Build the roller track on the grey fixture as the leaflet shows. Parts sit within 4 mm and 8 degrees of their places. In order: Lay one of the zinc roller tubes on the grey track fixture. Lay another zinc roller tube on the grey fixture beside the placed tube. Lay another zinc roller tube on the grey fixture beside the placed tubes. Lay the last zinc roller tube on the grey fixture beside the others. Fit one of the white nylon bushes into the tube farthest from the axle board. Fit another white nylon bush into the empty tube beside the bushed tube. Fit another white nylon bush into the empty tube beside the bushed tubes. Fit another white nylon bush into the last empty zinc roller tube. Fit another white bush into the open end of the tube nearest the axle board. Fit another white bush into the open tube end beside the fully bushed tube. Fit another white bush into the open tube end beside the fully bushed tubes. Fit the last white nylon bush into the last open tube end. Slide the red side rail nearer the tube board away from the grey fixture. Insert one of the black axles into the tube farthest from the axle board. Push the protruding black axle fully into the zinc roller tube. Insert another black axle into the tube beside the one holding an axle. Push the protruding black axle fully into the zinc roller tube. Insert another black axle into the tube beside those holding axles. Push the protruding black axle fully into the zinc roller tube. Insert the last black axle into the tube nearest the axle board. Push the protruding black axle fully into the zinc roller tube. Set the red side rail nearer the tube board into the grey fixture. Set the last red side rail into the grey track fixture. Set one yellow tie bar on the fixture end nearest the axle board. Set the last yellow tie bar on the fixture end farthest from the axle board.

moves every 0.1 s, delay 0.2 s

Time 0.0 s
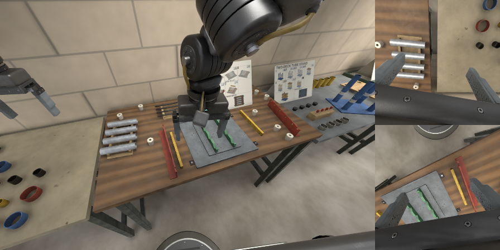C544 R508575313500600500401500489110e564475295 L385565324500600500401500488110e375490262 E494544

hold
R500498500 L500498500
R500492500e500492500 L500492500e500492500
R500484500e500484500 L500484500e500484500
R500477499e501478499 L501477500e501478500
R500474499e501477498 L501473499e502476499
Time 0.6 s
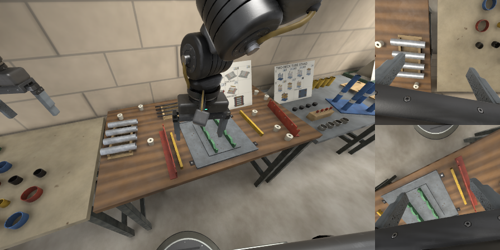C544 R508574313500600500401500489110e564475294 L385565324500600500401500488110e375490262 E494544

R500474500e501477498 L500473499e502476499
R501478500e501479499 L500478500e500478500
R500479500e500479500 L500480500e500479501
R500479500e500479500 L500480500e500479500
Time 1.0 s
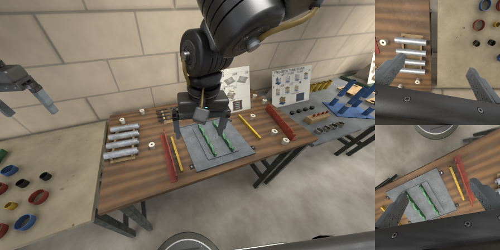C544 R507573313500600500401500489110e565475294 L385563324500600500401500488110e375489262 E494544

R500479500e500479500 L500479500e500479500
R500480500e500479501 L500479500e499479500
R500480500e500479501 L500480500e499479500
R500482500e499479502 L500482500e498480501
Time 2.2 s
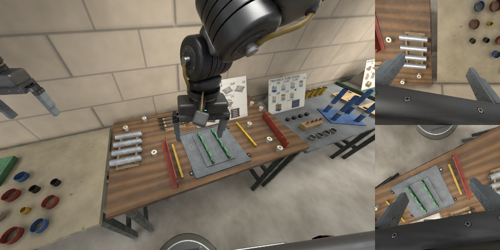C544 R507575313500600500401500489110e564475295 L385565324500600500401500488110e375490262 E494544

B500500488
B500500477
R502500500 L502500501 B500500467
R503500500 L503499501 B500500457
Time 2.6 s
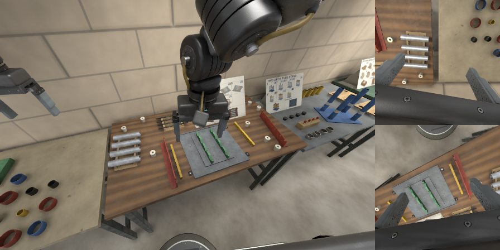C544 R508575313500600500401500489110e565475295 L385565324500600500401500488110e375490262 E494544

L503499501 B500500449
B500500440
B500500434
L501499500 B500500428
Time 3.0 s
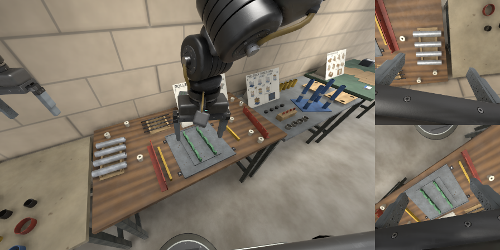C544 R508575313500600500401500489110e564475295 L385565324500600500401500488110e375490262 E494544

R501500500 B500500424
R502500500 B500500421
L501500500 B500500419
L501500500 B500500417
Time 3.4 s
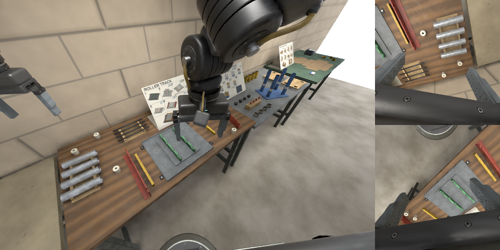C544 R508575313500600500401500489110e564475295 L385565324500600500401500488110e375490262 E494544

B500500419
B500500421
B500500424
B500500430
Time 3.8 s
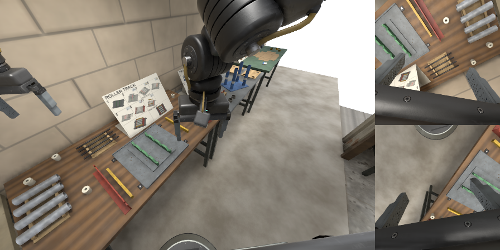C544 R508575313500600500401500489110e565475295 L385565324500600500401500488110e375490262 E494544

B500500435
L499500499 B500500443
B500500452
L498500498 B500500460
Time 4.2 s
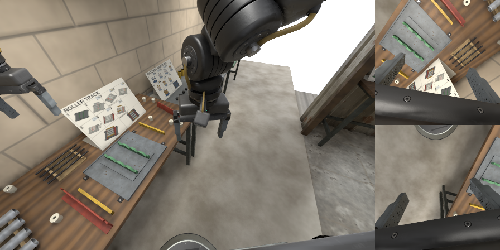C544 R508575313500600500401500489110e564475295 L385565324500600500401500488110e375490262 E494544

B500500470
R498499499 B500500480
L499500499 B500500489
L499500499 B504500497
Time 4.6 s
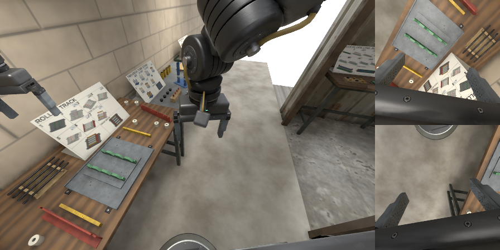C544 R508575313500600500401500489110e564475295 L385565324500600500401500488110e375490262 E494544

R499500500 B513500500
L499500501 B526500501
B538500501
B548500500
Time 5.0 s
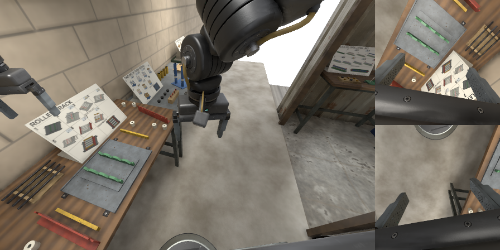C544 R507574313500600501401500488110e564476297 L385565324500600501401500488110e375490264 E494544

B556500500
B561500499
B565500499
B565500499
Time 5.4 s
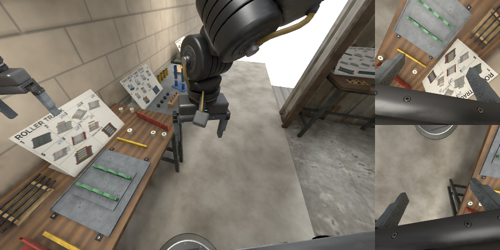C544 R508575313500600500401500489110e564475294 L385565324500600500401500488110e375490262 E494544

B564500500
B560500500
B553500500
B544500499
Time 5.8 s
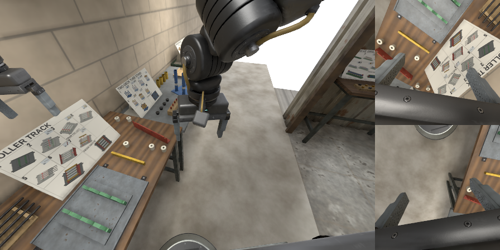C544 R508575313500600500401500489110e564475294 L385565324500600500401500488110e375490261 E494544

B533500499
B521500500
hold
B502500506
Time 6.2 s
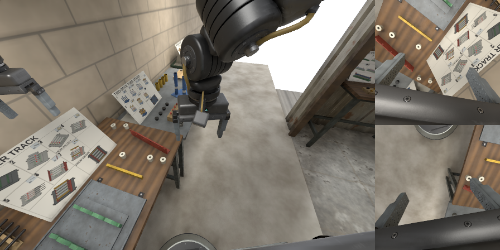C545 R508575312500600499401500489110e564475293 L385565324500600499401500488110e375490260 E494544

B501500516
B502500528
L498501501 B502500539
R497501502 L497502501 B503500549
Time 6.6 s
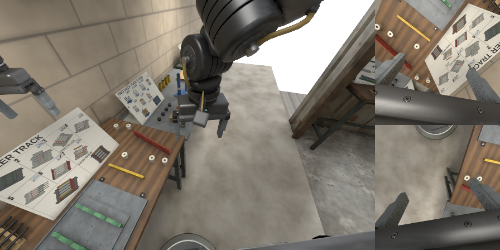C544 R507575313500600500401500488110e564476295 L385565324500600500401500488110e374490263 E494544

B504500558
B505500566
L499499497 B506500571
B506500577
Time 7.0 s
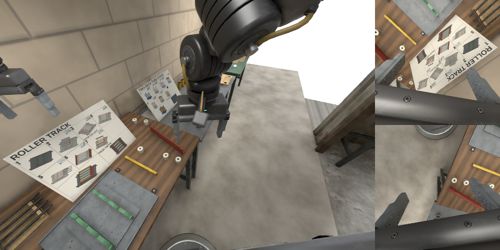C544 R507575313500600500401500489110e564476295 L385565324500600500401500488110e375490261 E494544

B506500579
B506500580
B506500579
B506500577
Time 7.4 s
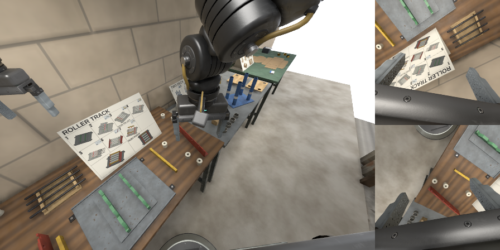C544 R507575313500600500401500489110e564476294 L384565323500600500401500488110e374490261 E494544

R500499499 B506500572
B505500567
B505500561
B504500552
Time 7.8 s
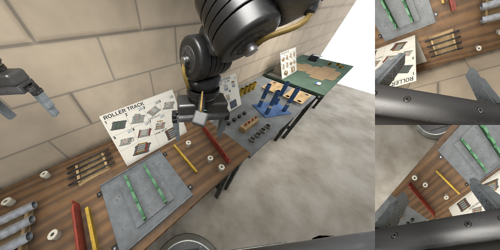C544 R507575313500600500401500489110e564475295 L384565323500600500401500488110e374490261 E494544

R501500500 L501500500 B503500541
R502500500 L502499501 B503500531
B502500519
hold
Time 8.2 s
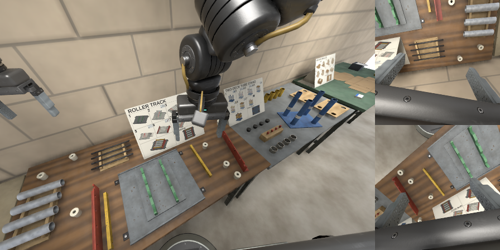C544 R507575313500600500401500489110e564476295 L385565324500600500401500488110e375490262 E494544

R502500500 L503500501
hold
hold
R500500500
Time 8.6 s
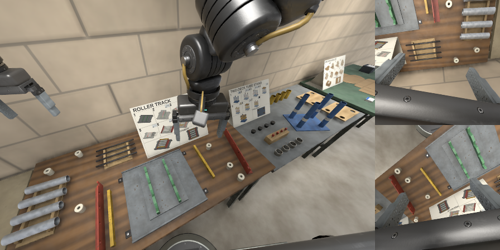C544 R507575313500600500401500489110e564475295 L385565324500600500401500488110e375490262 E494544

L499500500
hold
hold
hold
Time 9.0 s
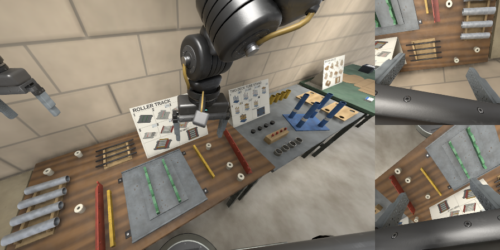C544 R508575313500600500401500489110e564475295 L385565324500600500401500488110e375490262 E494544

E508506
E529523
E553542
E565552
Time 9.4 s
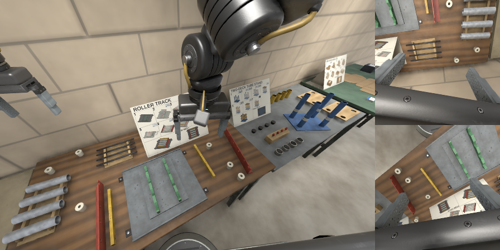C546 R510574313500600500400500492110e566475293 L388565328500600500400500492110e376489266 E496546

E554543
hold
hold
hold
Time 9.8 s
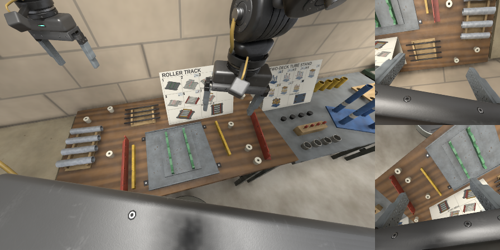C556 R529571311500600500401500515110e579471278 L414561354500600500401500515110e388486296 E509557

hold
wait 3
L499500499
L495499499500501501500
L488498497501502501500
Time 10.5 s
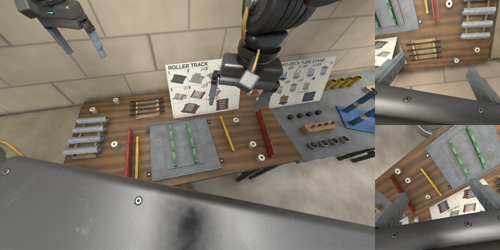C557 R531570310500600500401500517110e580471277 L416561355500600500401500516110e389485298 E510557

L480497494502504502500e493496487
L472497491502505503500e491494482
L465496488502507504500e489493478
L459496484502508505500e485493474
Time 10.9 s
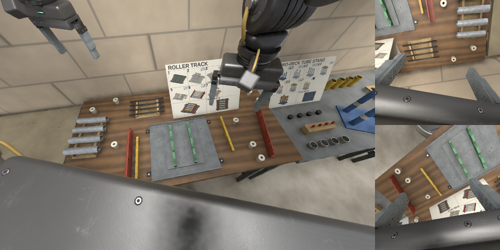C557 R531570310500600500401500517110e580471277 L408560353497600502402497521110e386484293 E510557

L454498479502510505500e483494468
L451500475501511504500e481497464
L449504470500512504500e479500462
L449508465499513504500e478502460
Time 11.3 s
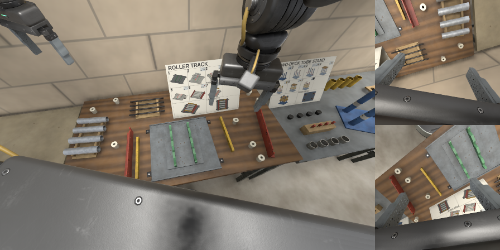C557 R531570310500600500401500517110e580471277 L390559345492600505407490535110e379482280 E510557

L451513460499515503500e477505458
L456518457498516501500e477509457
L462524455497517499500e477514457
L468530455497518498500e478518459
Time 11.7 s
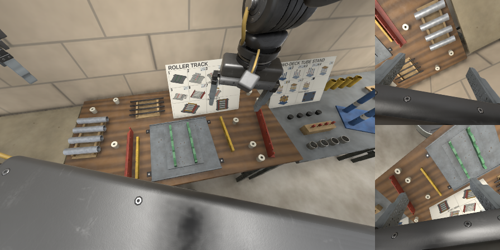C557 R531570310500600500401500517110e580471278 L370564328490599506416488554110e369485263 E510557

L475534455497520497500e478522461
L485537458498520496500e479525464
L493540460498521495500
L500541464498521494500
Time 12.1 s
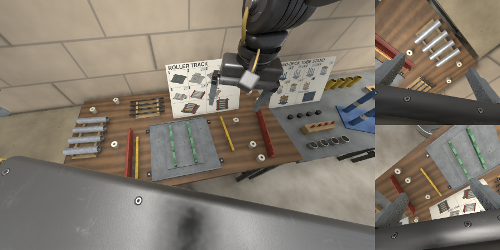C557 R531570310500600500401500517110e580471277 L359578310497600505434494575110e360494246 E510557

L506540468499521493500e485529477
L511538473500521492500e485531479
L514533478500520493500e487529484
L516530481501518494500e490525488
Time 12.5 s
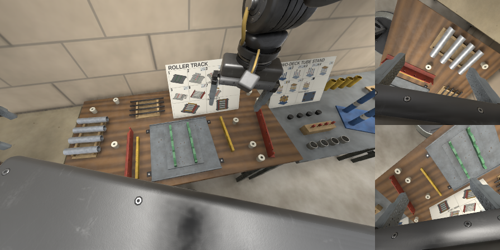C557 R531570310500600500401500517110e580471277 L361595297508600504459500591110e353506235 E510557

L516525485501515494500e492522490
L516521488501514495500e493519493
L513516491501511496500e495515495
L509511494501508497500e496511496
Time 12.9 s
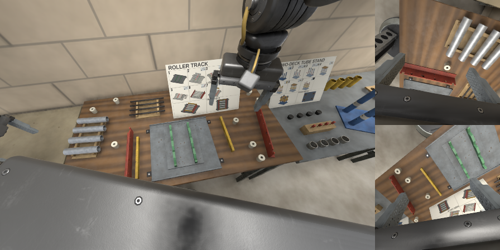C557 R531570310500600500401500517110e580471277 L368606290517598502482501598110e350515231 E510557

L506506496501505498500
L503502498
hold
hold
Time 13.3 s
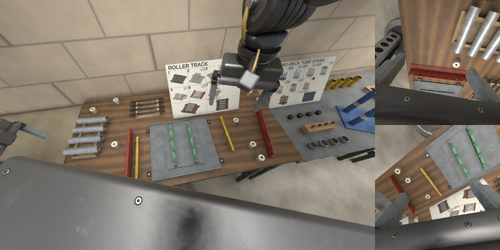C557 R531570310500600500401500517110e580471277 L371609288521598502491500600110e349519229 E510557

R500500500500510500500 L499515510500500500460
R500500500500522500500 L497531520500500500460
R499500501500536500500 L495543528499500500460
R499500502500545500500e503502503 L493546531500499500460
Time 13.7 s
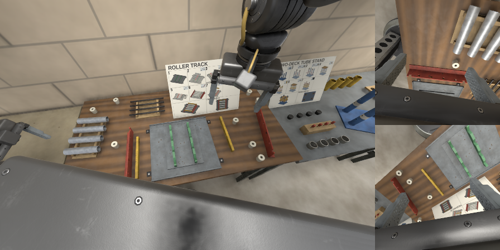C557 R530570311500600500405500531110e580471279 L370615292521598502491500600091e346523235 E510557

R500500501500550500500 L494548532500499500473
R501500499500552500500 L495547530
R502500499500552500500e503503503 L496545528
R501500500500551500500 L496541525
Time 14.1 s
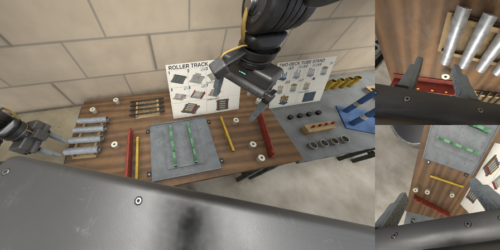C557 R531570310500600500447500585110e582473280 L368635305521598501490501599050e343536251 E510557

R500500500500551500500 L496533517
R500500500500551500500 L498523508
R500500499500551500500e502502502 L499512503
R501500498500552500500
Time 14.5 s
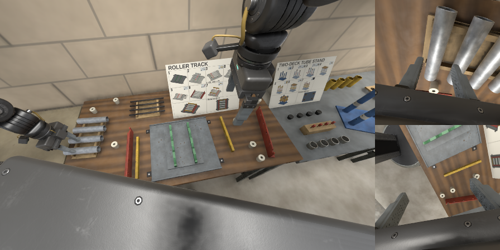C557 R531570310500600500518500598110e584475281 L366650312521598501490501599050e343545261 E510557

R501500499500552500500
R500500500500551500500 L500499499
R500500501500551500500e502502502
R500500500500551500500
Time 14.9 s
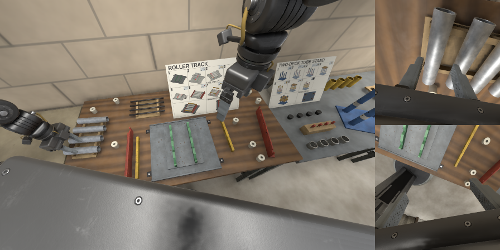C557 R531570311500600500580500560110e584476283 L366650312521598502490500599050e343546262 E510557

R501500499500552500500
R500500499500550500500
R500500500500542500500e500502502
R502502502500531500500
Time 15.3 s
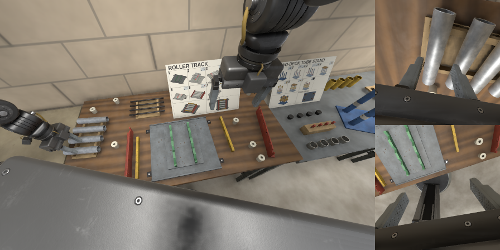C557 R531570310500600500600500491110e586478285 L366651312521598502490500599050e343546262 E510557

R510512509500522500500
R519523517499518501500
R527532525499518502500
R530535528499518502500
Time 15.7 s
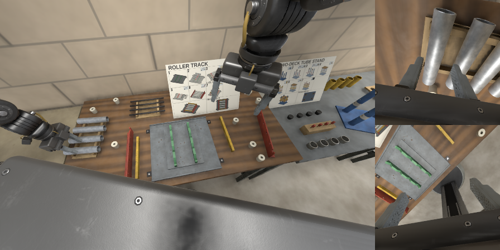C557 R534575314499600500590500456110e589481288 L366651312521598502490500599050e344546262 E510557

R531536529499519501500
R530535528500519501500e517526515
R529535527500518501500e517526513
R529535527500519501500e517528513
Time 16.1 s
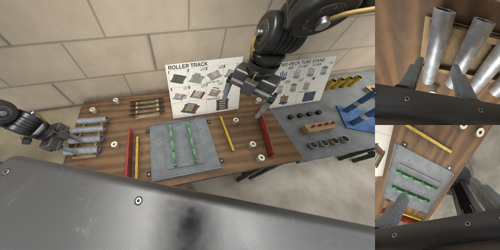C557 R546590326497600498574501433110e596493295 L366650312521598502490500599050e343546262 E510557

R530536528499519501500e516530513
R530535528499519502500e516532512
R530536528499519502500e519539512
R529535527499518501500e516539511
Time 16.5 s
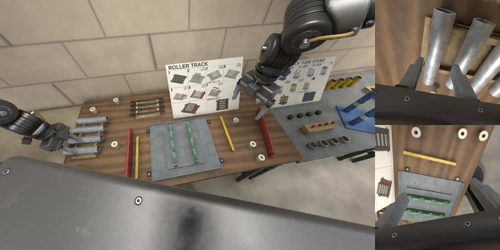C557 R558605338494600498553501416110e603506301 L366650312521598502490500599050e343546262 E510557

R526532525499517501500
R522526521499514501500e508528507
R513515512500508500500e505517504
R504505504e502508502
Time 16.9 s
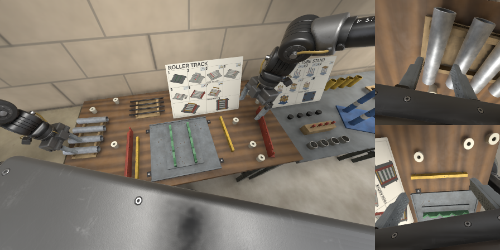C557 R569618348491600497531500405110e608520305 L366650312521598502490500599050e343546262 E510557

Re501502500
hold
hold
hold
